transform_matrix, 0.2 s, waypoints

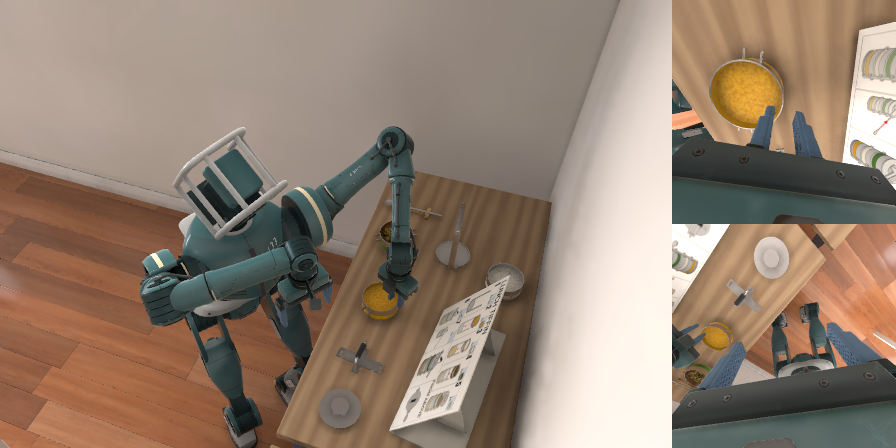R 351 24 328, 0 0 -100, 0 -100 0, 110. L 325 333 92, 0 1 -100, 99 15 0, 26. Base. Camera 1081 -361 1527, -57 37 -74, 55 83 -1
right matrix: 1.000 -0.001 0.000 0.351 -0.001 -1.000 0.002 0.024 0.000 -0.002 -1.000 0.328; gripper: 0.110
left matrix: -0.149 0.989 -0.001 0.325 0.989 0.149 0.009 0.333 0.009 0.001 -1.000 0.092; gripper: 0.026
base: 0.000 0.000 0.000

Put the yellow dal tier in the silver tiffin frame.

right matrix: 1.000 -0.001 0.000 0.351 -0.001 -1.000 0.001 0.024 0.000 -0.001 -1.000 0.328
left matrix: -0.154 0.988 0.000 0.323 0.988 0.154 0.009 0.331 0.009 0.001 -1.000 0.069
